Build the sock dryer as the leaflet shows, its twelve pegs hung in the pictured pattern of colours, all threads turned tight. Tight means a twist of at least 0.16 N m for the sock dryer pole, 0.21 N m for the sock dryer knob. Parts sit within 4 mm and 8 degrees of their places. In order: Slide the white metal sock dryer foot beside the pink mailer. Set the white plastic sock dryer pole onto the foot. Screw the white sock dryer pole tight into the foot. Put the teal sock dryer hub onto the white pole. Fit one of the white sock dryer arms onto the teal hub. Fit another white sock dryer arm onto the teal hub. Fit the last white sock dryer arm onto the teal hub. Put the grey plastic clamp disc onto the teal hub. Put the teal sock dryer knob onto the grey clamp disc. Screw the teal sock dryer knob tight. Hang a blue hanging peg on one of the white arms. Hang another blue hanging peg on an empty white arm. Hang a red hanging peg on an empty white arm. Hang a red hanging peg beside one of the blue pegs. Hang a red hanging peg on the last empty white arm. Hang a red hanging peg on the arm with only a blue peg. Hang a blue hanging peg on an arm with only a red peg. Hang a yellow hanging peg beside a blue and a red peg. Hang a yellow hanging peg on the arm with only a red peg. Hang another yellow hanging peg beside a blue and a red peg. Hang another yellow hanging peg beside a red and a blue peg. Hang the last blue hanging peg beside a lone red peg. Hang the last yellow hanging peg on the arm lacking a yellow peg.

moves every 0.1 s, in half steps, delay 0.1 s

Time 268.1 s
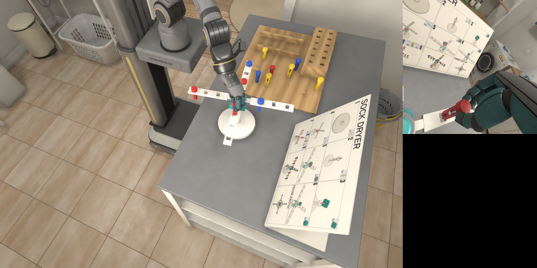C560 R515658367500600499538499407016t513525604i518555605m504552605e476594462

R500544500500502500500
R500556500t501507498i500494498
R500560500t500502500i500498500
R500556500t500499500i500501500m500501500
R500538500t500499500i500501500m500502500
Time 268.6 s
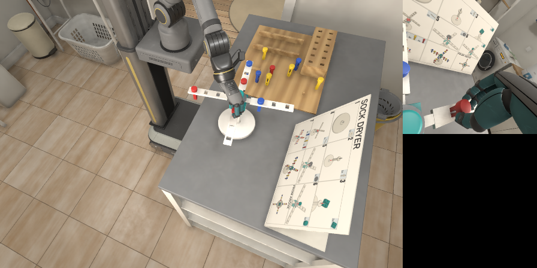C560 R515668367500600499537499407017t512524604i518555606m504552605e478595461

R500520500t500498500i500502500m500503500
Rt500498500i500502500m500503500
Rt500495500i500505500m500506500
Ri500504500
hold
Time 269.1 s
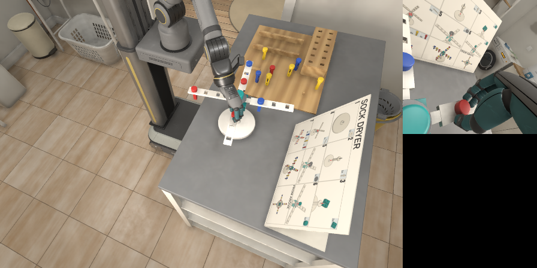C560 R515671367500600499536499407025t512520604i518559606m504557605e479596460

hold
Rm500501500
R500494498t501498500i500501499m500503500
R500470500
R502442502i500501500
R511408515500498500500t500499500
R521392532500496500500
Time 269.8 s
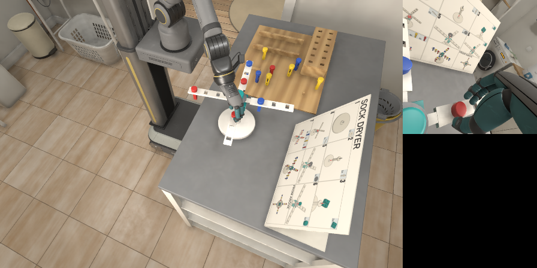C560 R515668367500600499537499407033t513517604i518562605m503562605e478595461

R540400562500492500500
R556424588502488500500
R568456609502484500500
R573482619502484500500
R577502622500484500500
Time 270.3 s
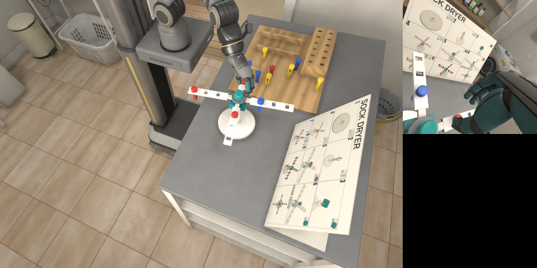C560 R523650380500600499542499409033t513516604i518562606m503563605e472590471

R577518622500484500500
R575534620502482500500
R573548615502482502500
R570562611502484500500
R566574605502486500500
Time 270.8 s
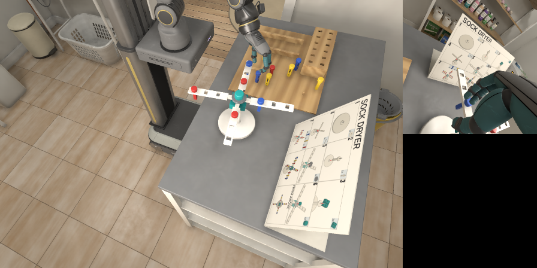C560 R538654405500600499553499415033t513516604i518562606m503563605e466588478

R563586600502486500500
R559594594500486500500
R560598592500486500500
R558598592500488500500
R558598592502488500500e570522527
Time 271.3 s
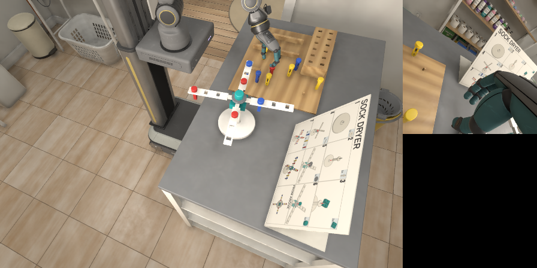C560 R551671426500600499561500421033t513516604i518562606m503563605e472589480

R554594587502488500500
R544584570500490498500
R532568549500492498500
R515544528
hold
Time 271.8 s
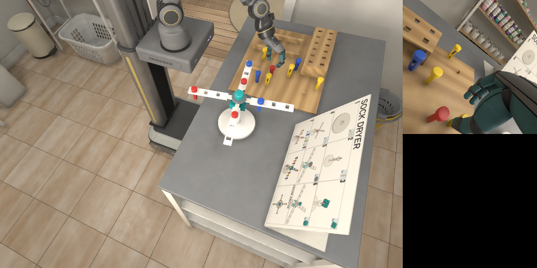C560 R561690443500600500567500426033t513516604i518562606m503563605e486594486

R502506502
hold
hold
R498514498
R496530500t500503500i500496500m500498500
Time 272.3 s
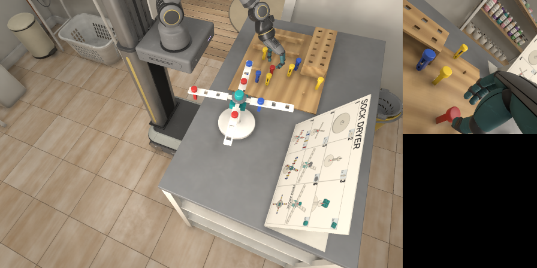C560 R562693444500600500567500426033t513516604i518562606m503563605e488595487

R496542500t500509500i500494500m500492500
R498540500t500505500i500494500m500490500
R500528498t500504500i500494500m500496500
Rt500504500i500495500m500496500
R500504498
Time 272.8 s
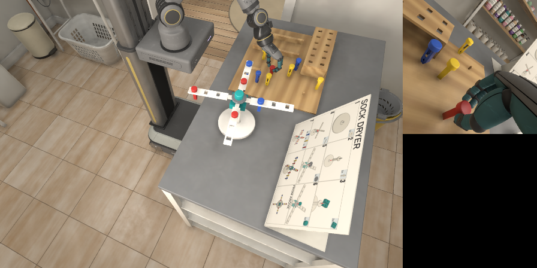C560 R562700444500600500567500426020t513522605i518555606m503555605e493598490

Rt500500499m500501500
Rt500504499i500496499m500500499
Rt501508498i499493498m500498499
hold
Rt501509498i499493498m500497500
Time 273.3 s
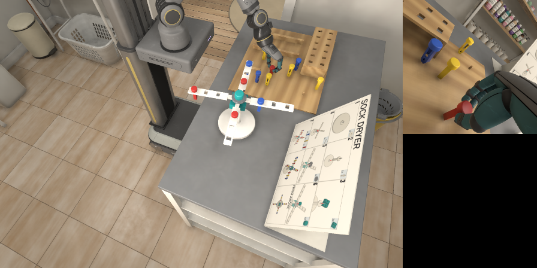C560 R562700444500600500567500426017t513523604i518553606m503554604e493598490

R498500498t501509498
hold
Ri500492498
hold
hold
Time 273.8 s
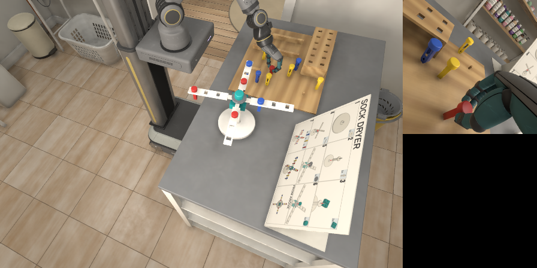C560 R562700444500600500567500426017t513524604i518553606m503553605e493598490

R500474498
R501444494t501510498m500498499
R500408482500502500500
R497390464500506500500
R498388438500510500500t501510497
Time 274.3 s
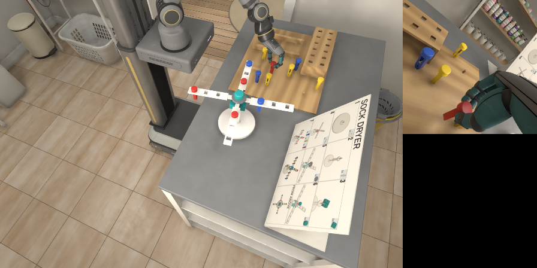C560 R562690443500600500567500426016t513524605i518553606m503553605e488595487

R496398413500514500500
R496416391500516500500t501509498i500493498
R496432377500518500500
R496444369500518500500
R496450367500520500500
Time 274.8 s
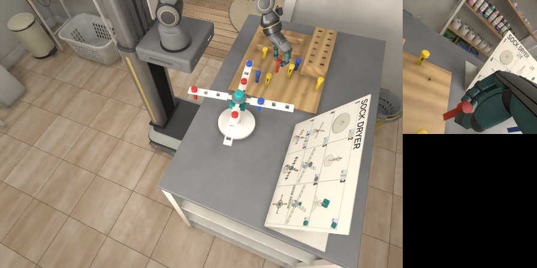C560 R561672424500600500559500419017t513524605i518553606m503553605e481592480

R497452365500520500500
R497452365500520500500
R495452365500520500500
R494452367498520500500t501508498i499494498
R494452369498520500500
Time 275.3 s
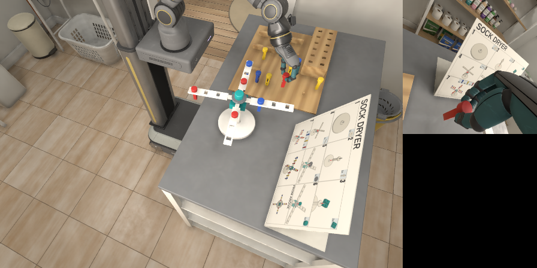C560 R561662396500600501547501412016t513524605i518553606m503553605e488597470

R496456375498518500500
R498474397498514500500
R499494428498510498500
R500504460t502509497i499493498
hold
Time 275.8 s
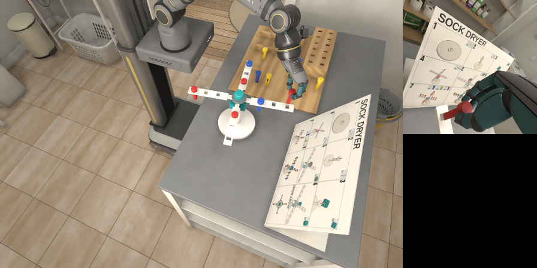C560 R560656374500600500537500407017t513524605i518553606m503553605e495608456

hold
Rt501510498
R500500500
hold
R500504502498494500500
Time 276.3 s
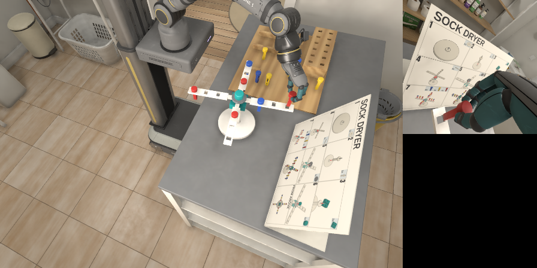C560 R560656373500600500536500407016t513524604i517553606m503553605e495609455

R502508504496484500500
R501518506496480500500
R500526504496484500500
R500538502
R500548500
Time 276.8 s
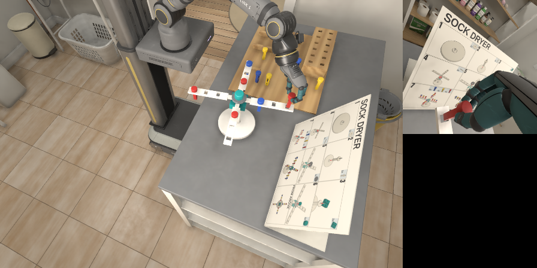C560 R560660374501600497545497411016t513524605i517553606m503553605e494607456

R500558500t500505499i500496499
R500562500t501500500i500499500m500499500
R500552500t500499500i500501500m500501500
R500532500t500499500i500502500m500502500
Rt500498500i500503500m500503500
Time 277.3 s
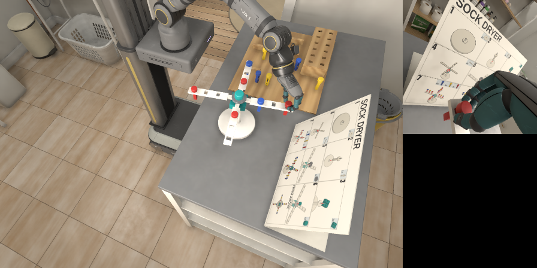C560 R560671374501600497545497411019t513522605i518554606m503553605e495608455

Rt500497500i500503500m500504500
Rt500494499i500506499m500506500
hold
Rt499494500
Rt499499500i500501500
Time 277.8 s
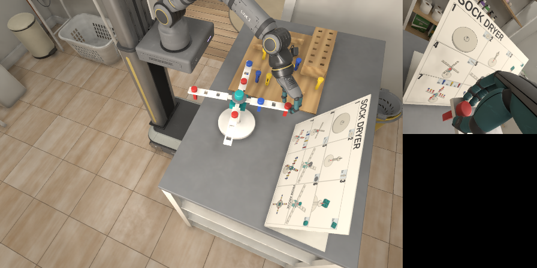C560 R560672374501600497545497411030t513517604i518560605m503560605e495609455

Rt500501500
hold
R500496500t500500501i500502500m500502500
R500472500t500499500
R497446508t500499500
R491434535500498500500
R483442569502496500500
